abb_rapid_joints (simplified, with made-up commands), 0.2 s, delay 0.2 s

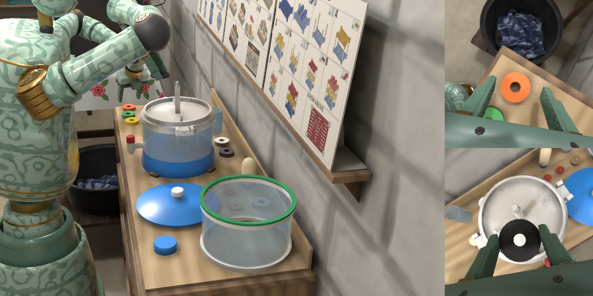R joints 130 7 -86 112 140 -128 -11, 419 -1 302, 46 -16 -87, -34 -94 0, 56. L joints 107 81 -114 127 110 -120 17, 351 445 62, -13 39 -91, 95 32 0, 64. Torso joints 241. Base. Camera 222 -1633 848, 21 87 -44, 97 -23 2
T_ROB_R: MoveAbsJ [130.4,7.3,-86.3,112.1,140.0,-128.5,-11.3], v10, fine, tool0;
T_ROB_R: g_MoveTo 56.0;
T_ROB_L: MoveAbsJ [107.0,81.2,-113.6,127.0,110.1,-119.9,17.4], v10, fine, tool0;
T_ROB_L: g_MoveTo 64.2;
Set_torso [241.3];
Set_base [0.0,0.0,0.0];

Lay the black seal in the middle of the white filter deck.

T_ROB_R: MoveAbsJ [130.4,7.2,-86.3,111.9,140.0,-128.5,-11.4], v10, fine, tool0;
T_ROB_R: g_MoveTo 50.4;
T_ROB_L: MoveAbsJ [106.6,81.3,-113.8,126.7,109.6,-119.8,17.8], v10, fine, tool0;
Set_base [0.1,0.1,0.0];
